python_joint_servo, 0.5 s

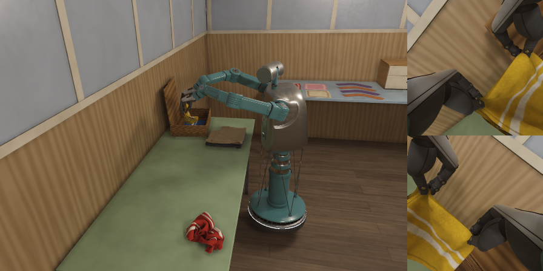R joints 121 18 -109 65 79 -46 44, 725 -86 292, 25 6 -97, 94 22 26, 0, tips 13 36 124, 21 47 125, 6 50 125. L joints 120 14 -104 68 67 -58 62, 711 63 292, 26 -1 -97, -96 5 -26, 0, tips 17 -35 124, 21 -49 125, 4 -48 125. Torso joints 254. Base. Camera 392 2029 1040, 9 -90 -43, -100 -8 -3
right.servo_j([2.113, 0.311, -1.895, 1.131, 1.387, -0.799, 0.774])
right.gripper.move(0.000)
right.move_thumb(0.013, 0.036, 0.124)
right.move_index(0.021, 0.047, 0.125)
right.move_middle(0.006, 0.050, 0.125)
left.servo_j([2.088, 0.244, -1.811, 1.184, 1.165, -1.017, 1.082])
left.gripper.move(0.000)
left.move_thumb(0.017, -0.035, 0.124)
left.move_index(0.021, -0.049, 0.125)
left.move_middle(0.004, -0.048, 0.125)
torso.move(0.254)
base.move(0.000, 0.000, 0.000)

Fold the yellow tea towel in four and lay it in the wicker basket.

right.servo_j([2.115, 0.308, -1.896, 1.133, 1.385, -0.801, 0.779])
right.move_thumb(0.020, 0.072, 0.105)
right.move_index(0.018, 0.023, 0.111)
right.move_middle(0.005, 0.037, 0.118)
left.servo_j([2.089, 0.250, -1.811, 1.191, 1.164, -1.016, 1.084])
left.move_thumb(0.020, -0.074, 0.104)
left.move_index(0.018, -0.022, 0.110)
left.move_middle(0.005, -0.035, 0.117)
base.move(-0.015, -0.137, -0.067)
